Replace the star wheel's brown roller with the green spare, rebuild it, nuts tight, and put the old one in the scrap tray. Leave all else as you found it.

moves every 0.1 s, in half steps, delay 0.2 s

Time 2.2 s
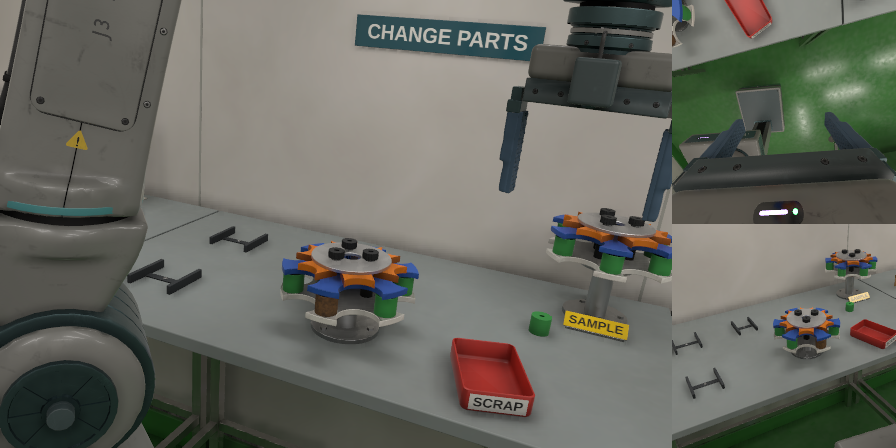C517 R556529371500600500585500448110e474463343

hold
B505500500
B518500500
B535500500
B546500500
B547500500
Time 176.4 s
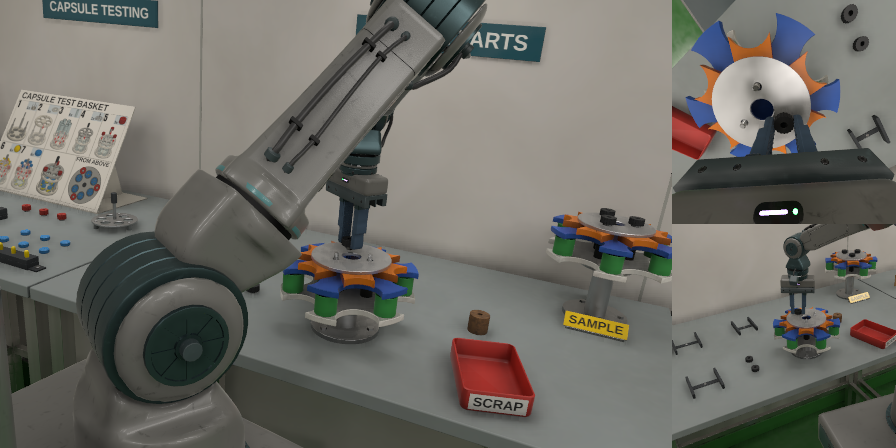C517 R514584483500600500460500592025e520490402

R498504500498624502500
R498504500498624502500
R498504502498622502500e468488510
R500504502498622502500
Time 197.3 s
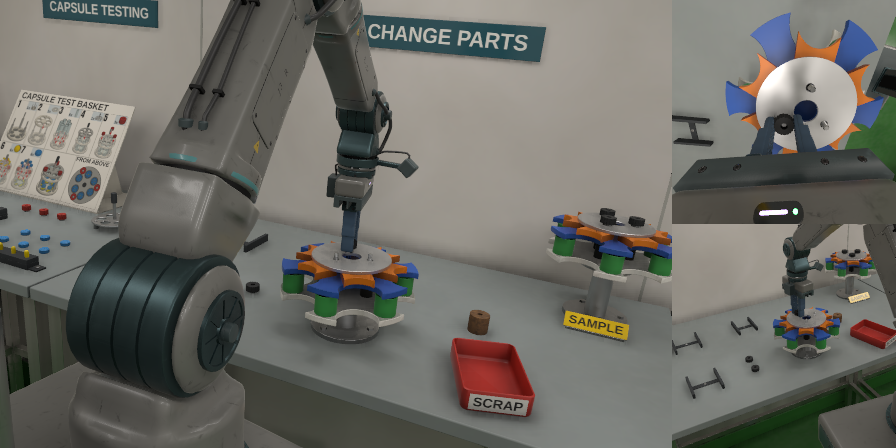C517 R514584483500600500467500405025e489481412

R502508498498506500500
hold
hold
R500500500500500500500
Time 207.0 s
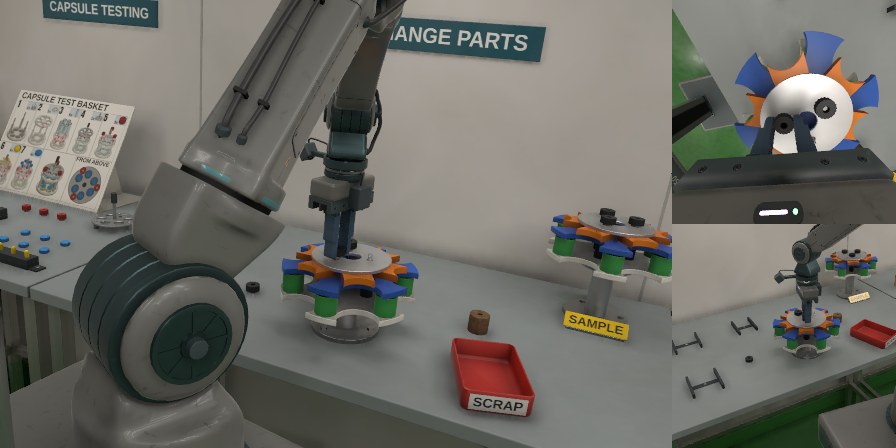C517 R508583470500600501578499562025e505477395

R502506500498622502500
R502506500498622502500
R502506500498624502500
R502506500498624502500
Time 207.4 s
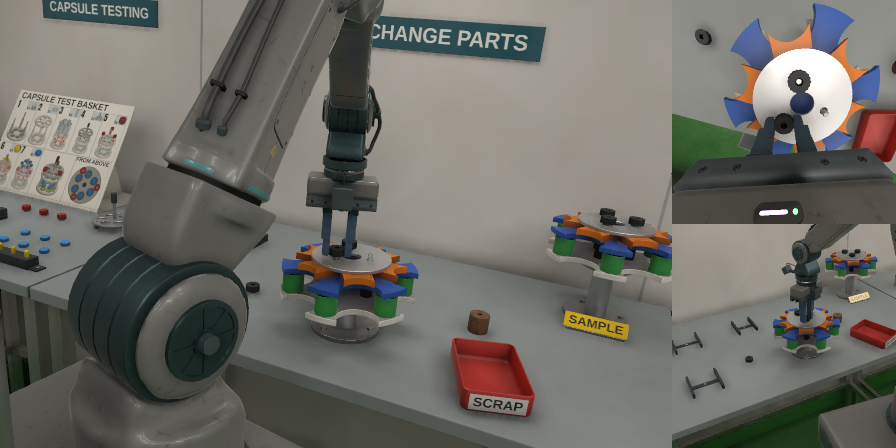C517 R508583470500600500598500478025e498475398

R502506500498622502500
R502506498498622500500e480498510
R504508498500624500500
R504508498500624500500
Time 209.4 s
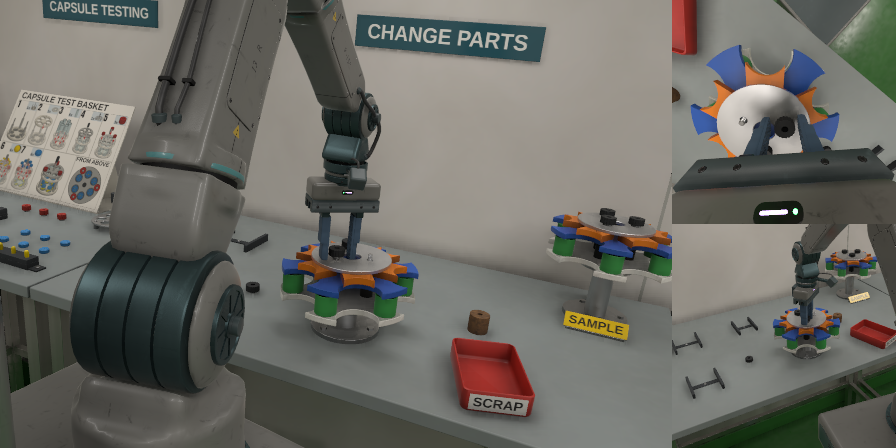C517 R508584470500600500411500454036e482475403

R500498500502378500500
R500500500502378500500
R500500500500378500500
R500500500500378500500
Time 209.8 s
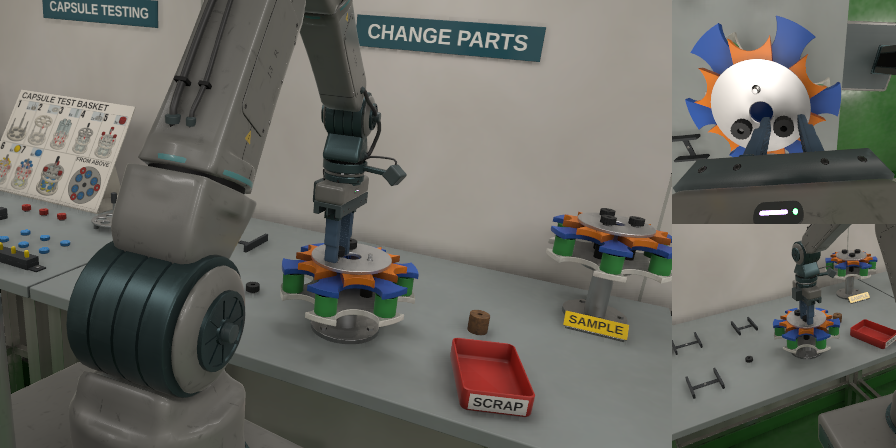C517 R508584469500600500480501402036e488474401

R500500500500378500500
R500500500500378500500
R500500500500378500500
R500500500500378500500e536506490
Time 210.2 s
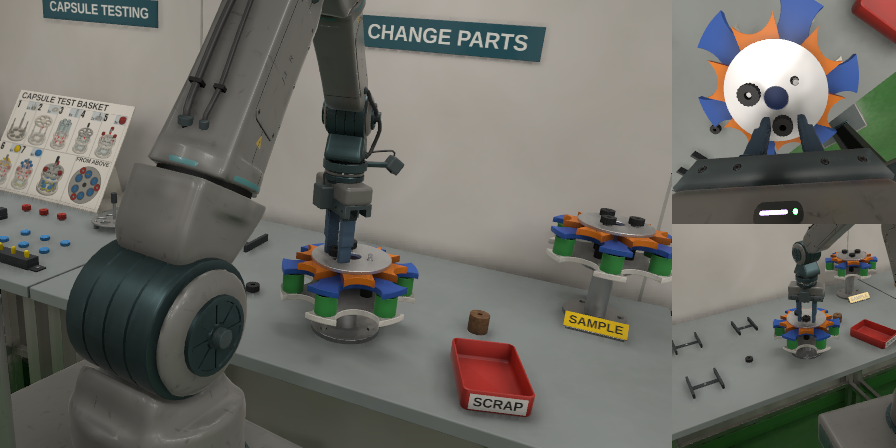C517 R508584470500600500564500423036e493475399

R500498500500378500500
R502498500502378500500
R500500500502378500500
R500500500500378500500
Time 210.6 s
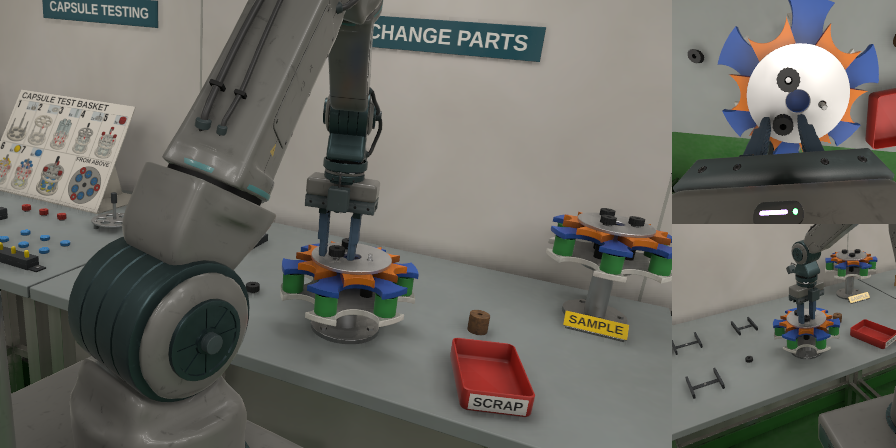C517 R509584470500600500600500502036e500476397

R500500500500378500500
R500498500502378500500
R500498500502378498500
R500498500502378498500
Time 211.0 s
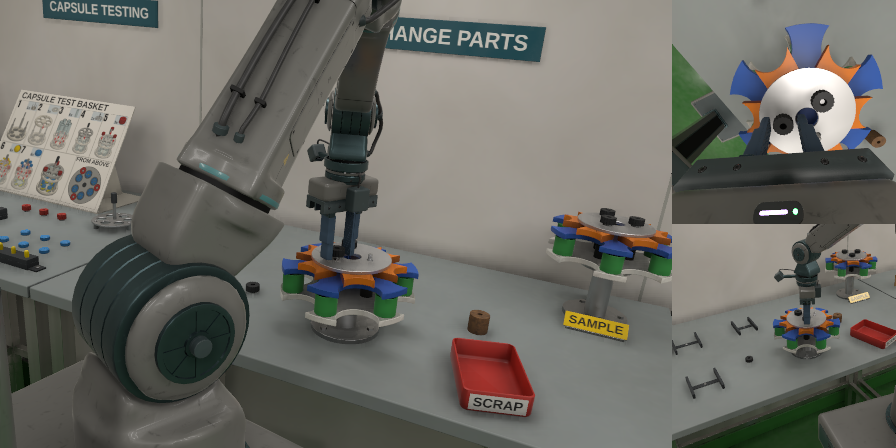C517 R509584470500600500561500579036e507478395

R500500500500378500500e548522490
R500500500500378500500
R502500500502378498500
R500500500502386498500
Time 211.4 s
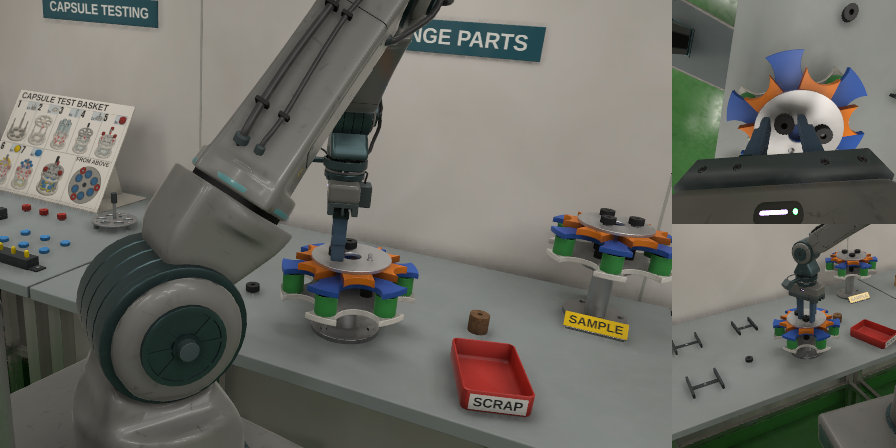C517 R509584470500600499487501599036e514481394

R498500500502428500500
R500500500500472500500
hold
hold
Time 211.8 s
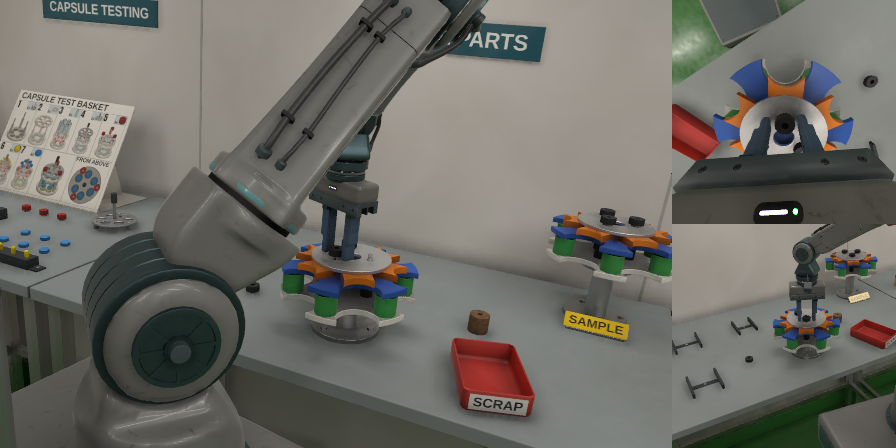C517 R509584470500600500429500570036e522485392

R500500500500502502464
hold
R502500498500500500500
hold
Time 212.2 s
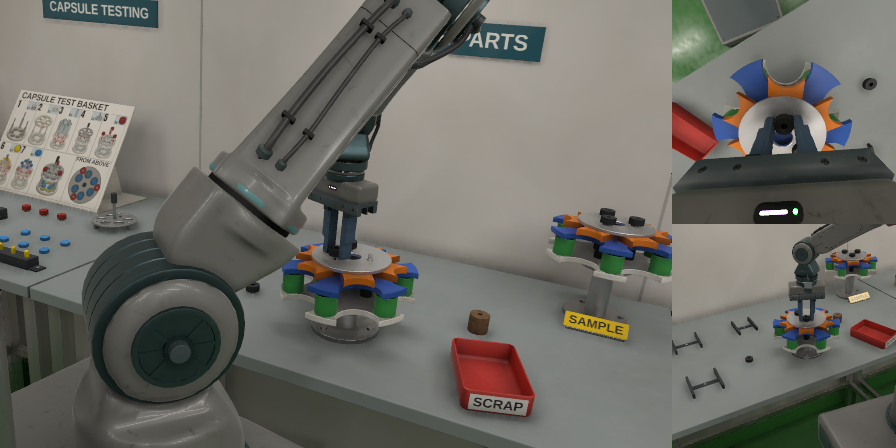C517 R508584470500600500429500571025e522486392

R502500498500508500500
R502500498500550500500
R502500498498596500500
R502502498498618502500
R500502498498624502500e460480508
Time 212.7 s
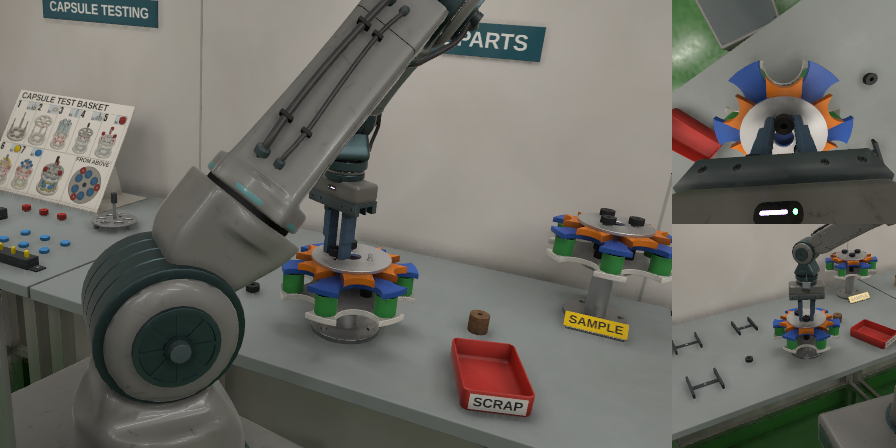C517 R508584470500600500447500585025e518483393

R500502498498624500500
R502502498498624500500
R502504498498622502500
R502504498498622502500
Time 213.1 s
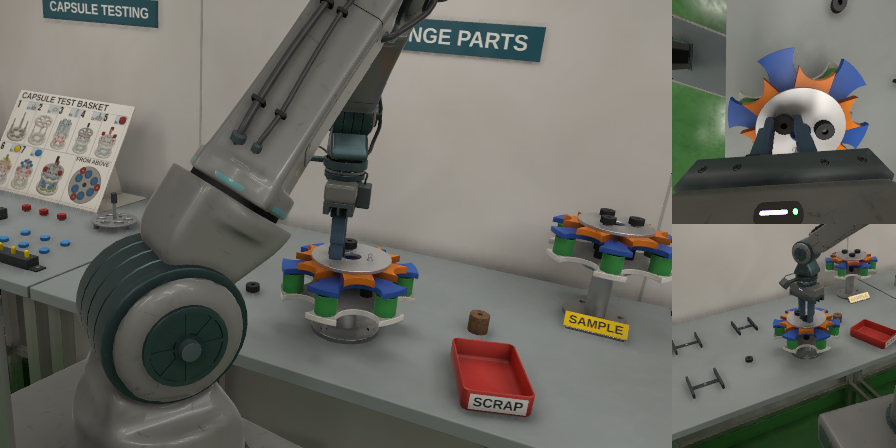C517 R508584470500600500534500594025e509479395

R502504498498622502500
R502504498498622500500
R502504498498622502500e474494512
R502504498498624502500
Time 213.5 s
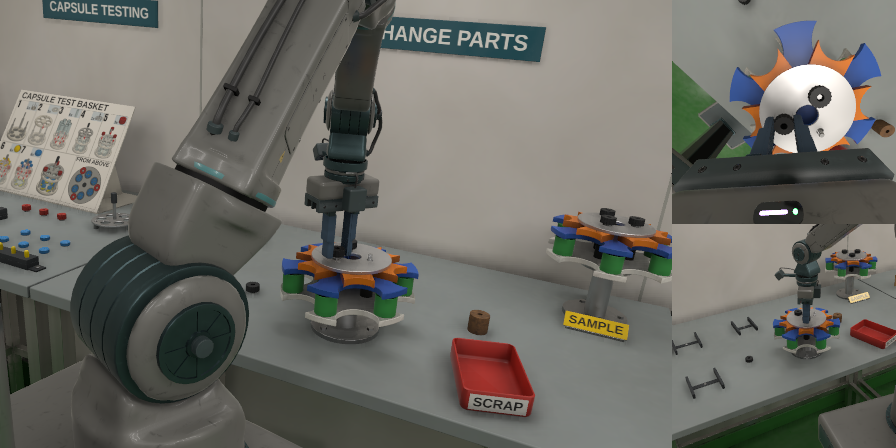C517 R508584470500600501594500533025e501476397

R502506498498624502500
R502506498498622502500
R502506498498622502500
R502506498498622502500
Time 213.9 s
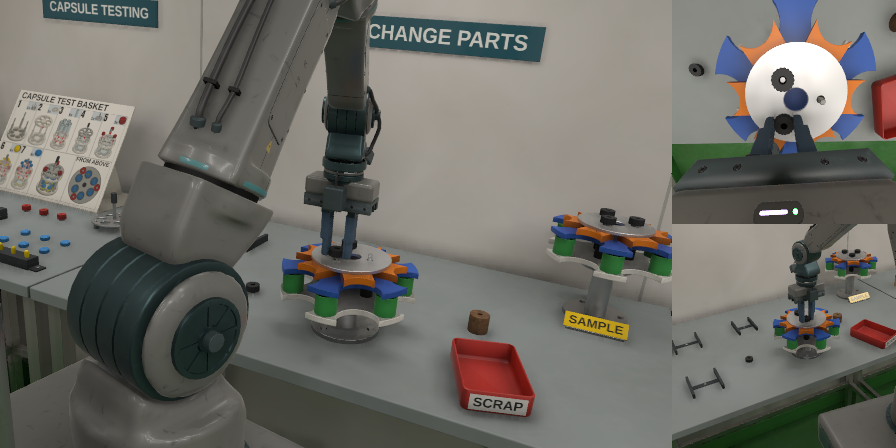C517 R508583470501600501585500447025e494475399

R502506498498624502500
R502506498498624502500e482502510
R504506498498622502500
R504508498500622502500
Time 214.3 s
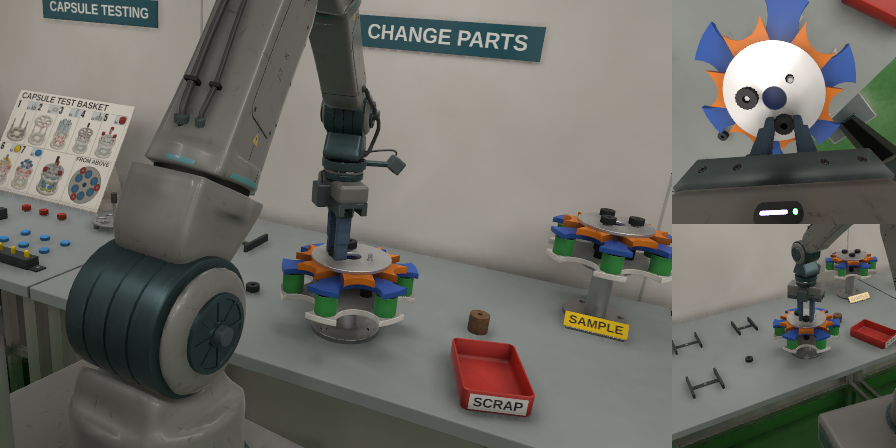C517 R508583470501600500511500401025e489474401

R504508496498622500500
R504508496498622500500
R504508496498624500500
R504508496498616500500
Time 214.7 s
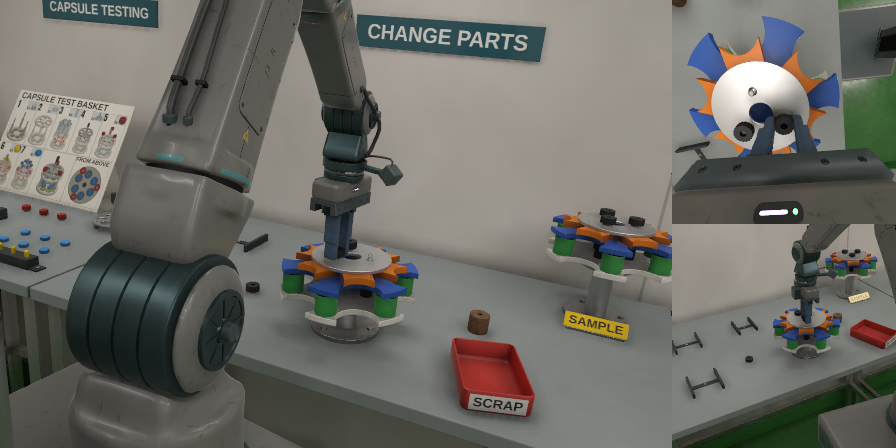C517 R508583470500600501430500429025e484474402

R504508496498574500500
R502508496498528500511
hold
hold
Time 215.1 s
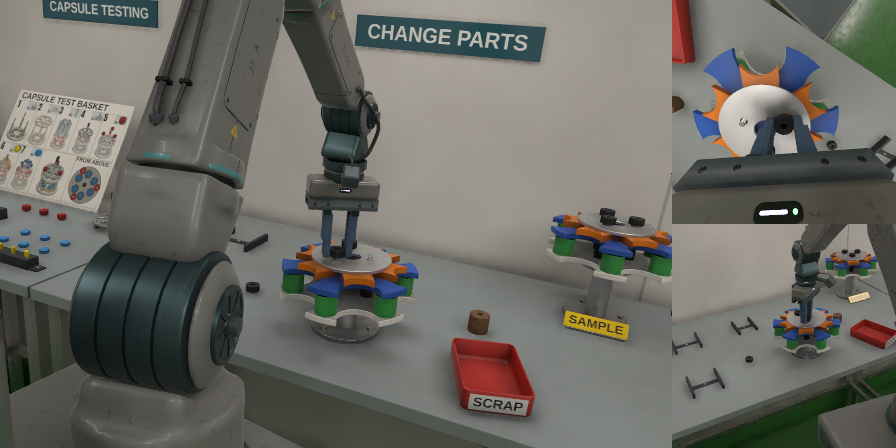C517 R508583470500600501401500488025e480474404

hold
R500498500500490500500
R500500500500450500500
R500500500500404500500
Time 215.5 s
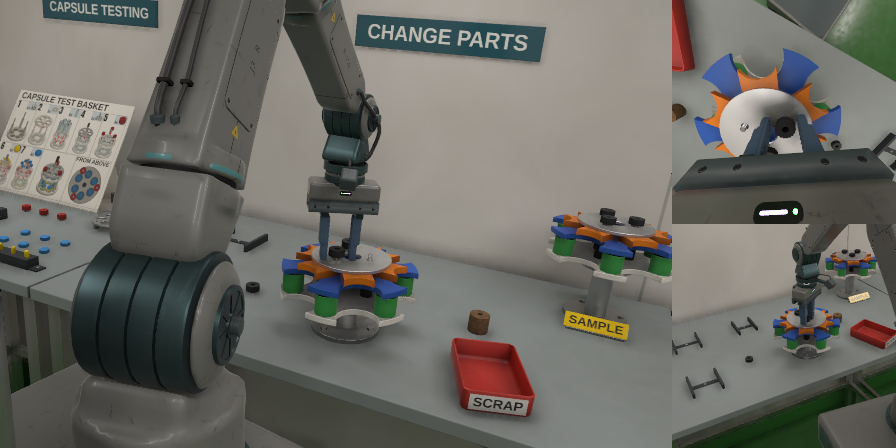C517 R509584470500600500401500488036e480475404

R500500500500382500500
R500498500500378500500
R500498500500378500500e532500488
R500498500502378500500
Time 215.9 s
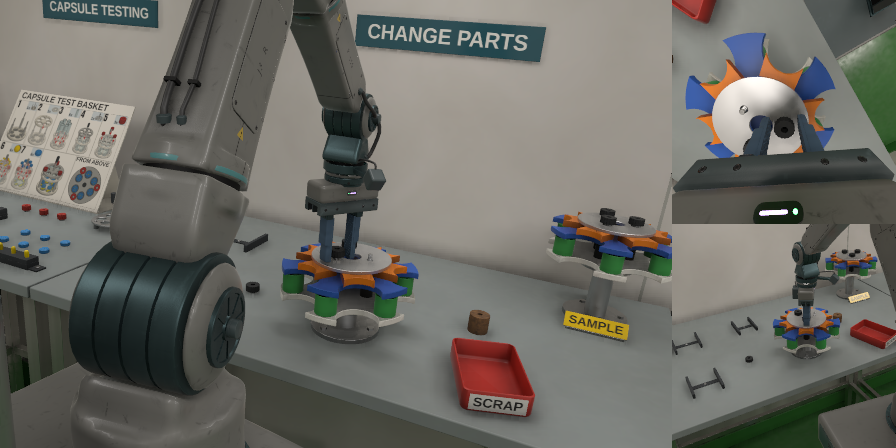C517 R509584470500600500431500428036e485475403

R502500500502378500500
R500500500500378500500
R500500500500378500500
R500500500500378500500
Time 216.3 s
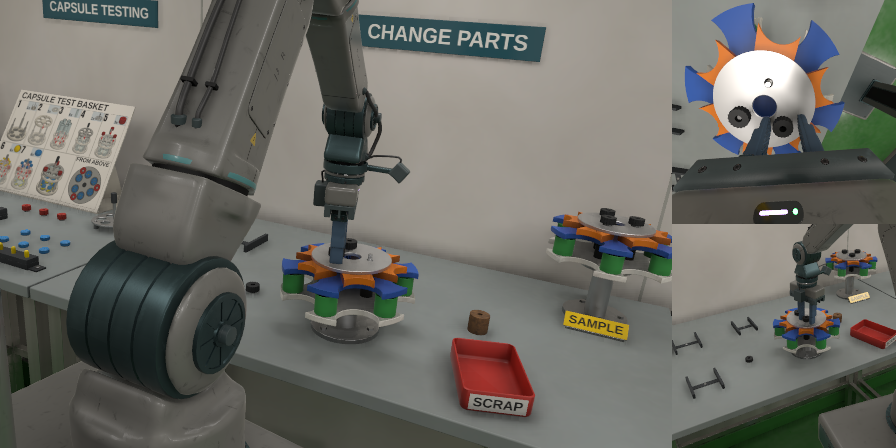C517 R509584469500600500513500401036e491475400

R500500500500378500500
R500500500500378500500
R500498500500378500500
R500498500502378500500
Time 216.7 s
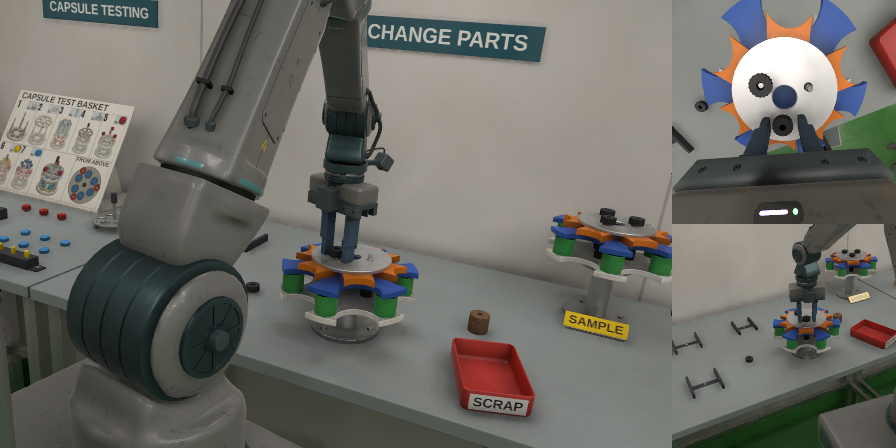C517 R509584470500600500579500439036e495475399

R500498500502378500500e538508488
R500500500500378500500
R500500500500378500500
R500500500502378500500
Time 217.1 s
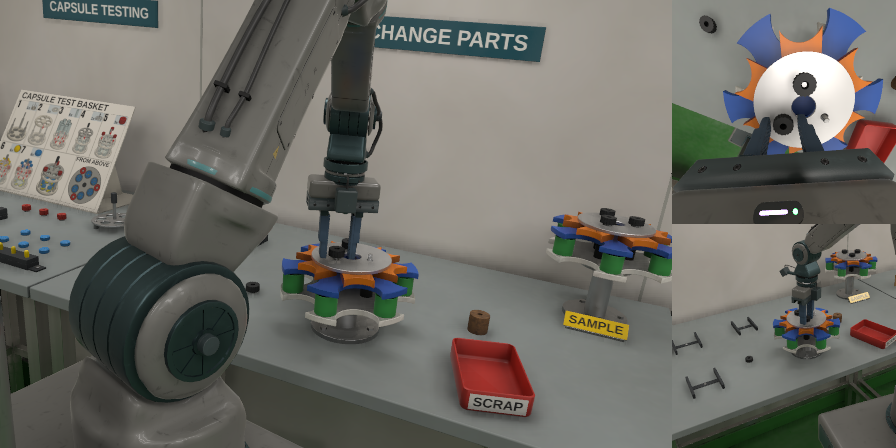C517 R509584469500600500594500534036e504477396

R500500500502378498500
R500498500502378498500
R500498500500378500500
R500498500502378500500e548524488
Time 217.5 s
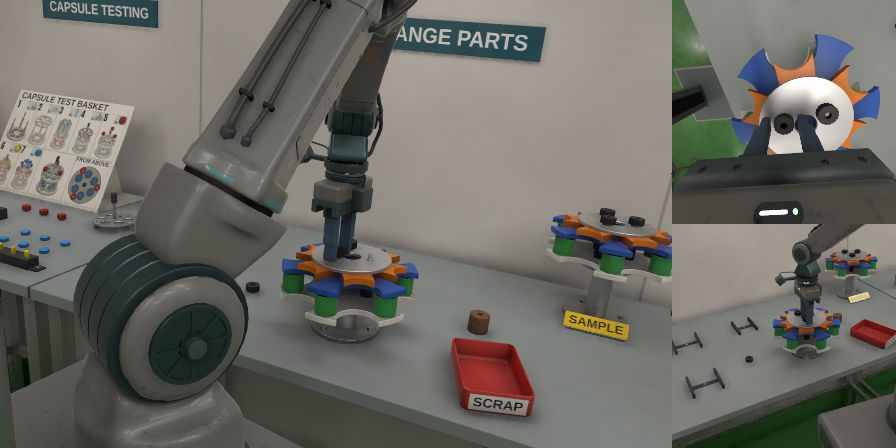C517 R509584470500600500532500595036e511480394

R500500500502378500500
R500500500502386498500
R500500500500428498500
R500500500500472500500
